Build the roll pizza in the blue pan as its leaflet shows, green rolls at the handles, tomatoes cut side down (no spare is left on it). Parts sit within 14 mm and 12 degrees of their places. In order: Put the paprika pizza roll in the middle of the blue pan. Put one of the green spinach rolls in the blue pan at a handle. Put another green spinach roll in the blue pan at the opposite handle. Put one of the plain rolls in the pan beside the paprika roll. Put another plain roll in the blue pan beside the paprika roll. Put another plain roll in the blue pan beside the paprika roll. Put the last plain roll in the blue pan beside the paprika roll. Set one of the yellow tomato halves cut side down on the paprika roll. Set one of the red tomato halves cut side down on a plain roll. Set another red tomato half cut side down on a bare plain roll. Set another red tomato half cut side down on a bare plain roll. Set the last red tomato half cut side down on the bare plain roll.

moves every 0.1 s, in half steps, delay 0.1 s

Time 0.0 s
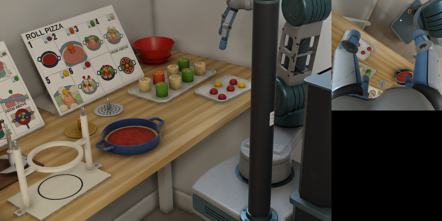C526 R554635646500600500424500435160t500407658i593500658m500593658r407500658e585595586

hold
Rt500508504i496500502m500496502r504500502
Rt500540511i480500508m500480508r520500508
Rt500574508i455500511m500455511r545500511
Rt500597489i444500509m500444509r556500509
Rt500583474i449500503m500449503r551500503
Rt500549477i469500499m500469499r531500499
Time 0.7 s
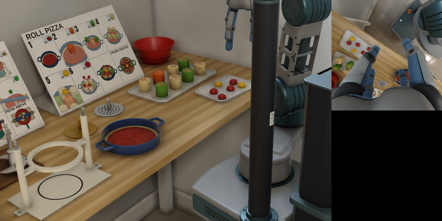C526 R554635646500600500424500435060t500478667i557500669m500557669r443500669e585595586

Ri488500499m500488499r512500499
Ri500500499m500494498r500500499
Rt500500499i495500493m500490492r505500493
Rt500489506i492500477m500487476r508500477
Rt500480509i491500462m500487461r509500462
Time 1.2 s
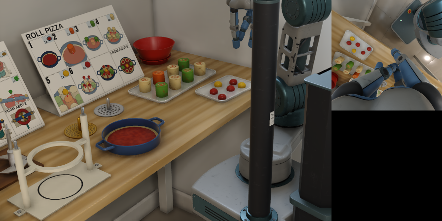C526 R554635646500600500424500435000t500521648i528500667m500532668r472500667e585595586

Rt500482509i497500466m500491464r503500466
Rt500488505i502500476m500490472r498500476
Rt500493502i503500491m500501490r497500491
Ri503500497m500503496r497500497
Rt500495501i501500497m500500498r499500497
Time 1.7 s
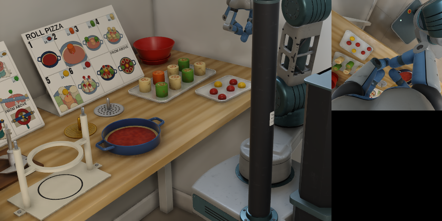C526 R554635646500600500424500435000t500502656i520500628m500520628r480500628e585595586

Rt500488501m500494502
hold
Rt500489500m500493502
Rt500489499m500497504
Rt500489498m500500505
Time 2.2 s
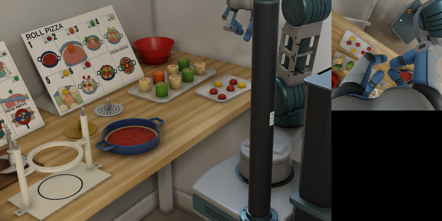C526 R554635646500600500424500435008t500488658i521500625m500516630r479500625e585595586

Rt500487499m500502505
Rt500483501m500503506
Rt500483501m500503505
Rm500503505
Rt500495500m500504505
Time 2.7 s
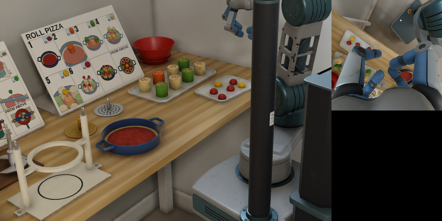C526 R554635646500600500424500435032t500466657i521500625m500517637r479500625e585595586

Rm500504505
Rm500504505
Rm500504505
R491504509m500504505
R477512520502502501500m500504505
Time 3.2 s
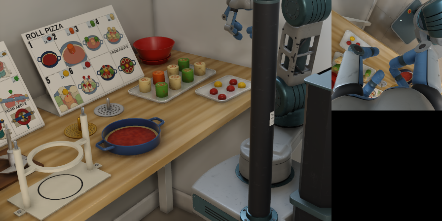C526 R554635646500600500424500435043t500461657i521500625m500523645r479500625e585595586

R459522536504504502500m500505504
R444530549505504503500m500505504
R433536561505504504500m500505504
R430540569505504504500m500505504
R428542572507504503500m500505504
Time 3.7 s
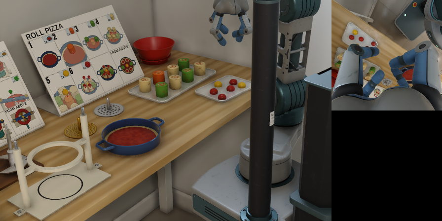C526 R542641657498600502422500437049t500461657i521500625m500530651r479500625e578594595

R432544574507504503500m500505504
R435546576506506505500m500505503
R438546579508506506500m500504503
R438544579508504506500
R434544579507504503500
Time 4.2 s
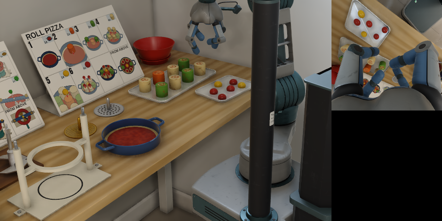C526 R525653678495600507419500441057t500461657i521500625m500537657r479500625e565595612

R434544579507506503500
R432542578506506505500
R431540576506504505500
R429540575508504506500
R427540574509506504500
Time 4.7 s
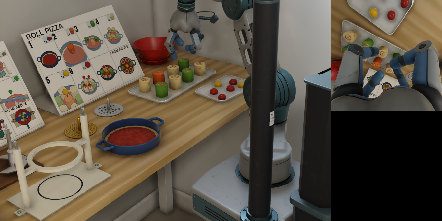C526 R507665699493599511417500444058t500461657i521500625m500539658r479500625e549603630

R429540575507506503500
R432538569505504504500
R442534561505504504500
R456526546505502503500
R470520530505502503500
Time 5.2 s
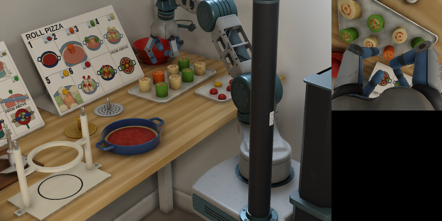C526 R489675718490598515415500448058t500461657i521500625m500539658r479500625e532617646

R483512516
R494504508
hold
hold
hold
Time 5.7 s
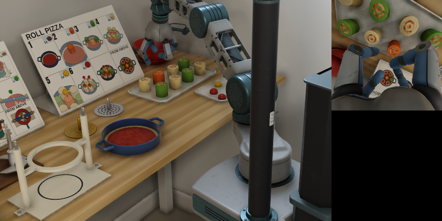C526 R484678723489598518414500449058t500461657i521500625m500539658r479500625e527621649

hold
R502508490
R504520482
R506534478
R504544482
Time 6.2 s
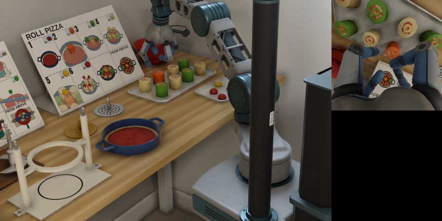C526 R485681721489598518414500449058t500461657i521500625m500539658r479500625e529619647

R502544487
R500538496e506508501
R500526500e505510504
R502516501e503506504
hold
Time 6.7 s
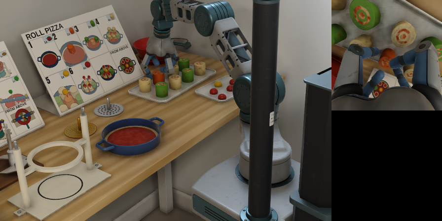C526 R485691718489598518414500449058t500461657i521500625m500539658r479500625e531619646

R500502500
hold
hold
Rt500511500m500490500
Rt500512500
Rt500510500m500489500
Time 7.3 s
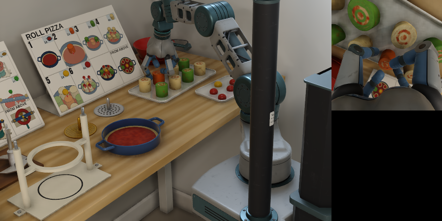C526 R486692718489598518414500449055t500463657i521500625m500537658r479500625e531619646

Rm500493499
Rt500504500m500491499
Rt500506499m500488497
Rt500508499m500485496
Rt500509497m500484494
Rt500510496m500484493
R500502500t500510495
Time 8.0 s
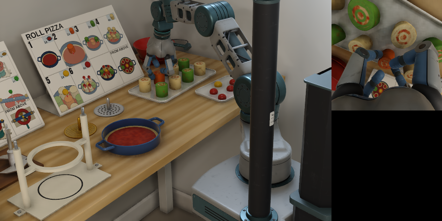C526 R485692718489598518414500449035t500473659i521500625m500527659r479500625e531619646

hold
hold
R500486500
R501468498
R499446493
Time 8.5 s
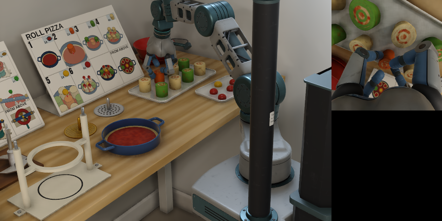C526 R486690718489598518414500449031t500475657i521500625m500526658r479500625e531619646

R497434483
R490440451501498498500
R484452417
R483464397
R484474393500498500500
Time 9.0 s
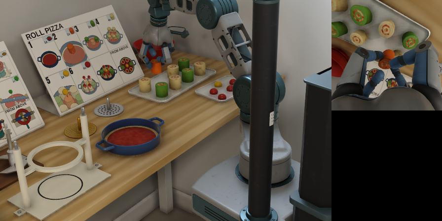C526 R483675705489598519415501448030t500476657i521500625m500525657r479500625e533611638

R482480392
R478484392500498500500
R473490392
R473496392499498497500
R474502392
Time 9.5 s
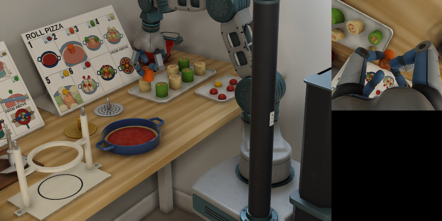C526 R477671676489597520415501447030t500476657i521500625m500525657r479500625e539600619

R476506391498498499500
R481506391498496499500
R481504391
R479506390498498499500
R481506391
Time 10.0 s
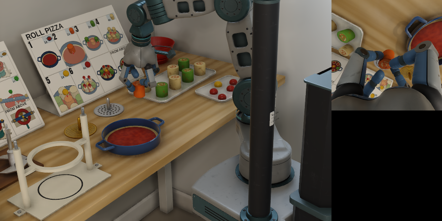C526 R470673647489597520416501445030t500476657i521500625m500525657r479500625e542596608

R483506390497498501500
R482506392
R484506404498496499500
R487506421
R492506443
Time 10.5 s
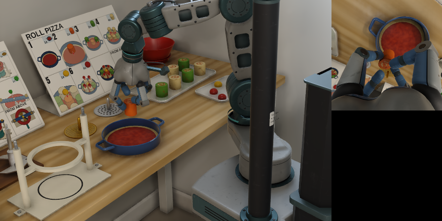C526 R465675619488597519418501443030t500476657i521500625m500525657r479500625e542595602

R495506464
R497506483
R498502495
R500500500497500501500
R500498500
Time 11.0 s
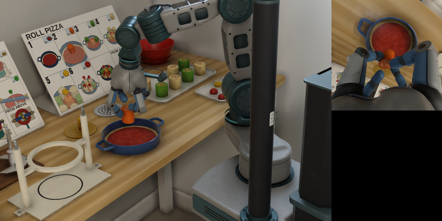C526 R464676612488598518418501443030t500476657i521500625m500525657r479500625e540595600

hold
R502502501
R507512499498498499500
R512522499498496499500
R509538500500496500500
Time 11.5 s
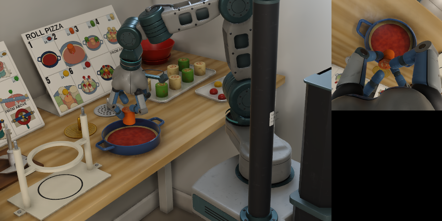C526 R465677612488598517418500443030t500476657i521500625m500525657r479500625e541595601

R504552500
R500550500
R500540500e488508503
R500526500e493508501
R503516499e496504500
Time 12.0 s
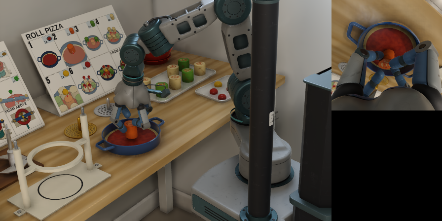C526 R466689612489598517419501442030t500476657i521500625m500525657r479500625e539595601

Re500502500
hold
hold
hold
Rt500487500m500510500
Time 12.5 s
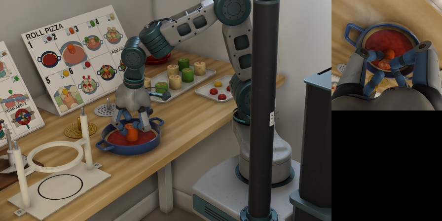C526 R466691612488598517419500441030t500476657i521500625m500525657r479500625e538596601

Rt500485499m500508499
Rt500487497m500508498
Rt500490500m500510500
Rt500497502m500508501
Rt500500503
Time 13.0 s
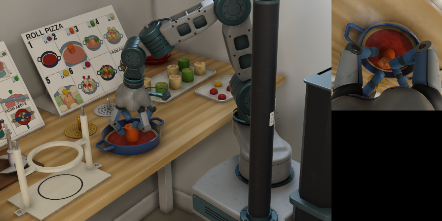C526 R466691612488598517419500441057t500459655i521500625m500535656r479500625e538596601

Rt500503501m500502501
hold
Rt500501500
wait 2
R500488500
R501472503
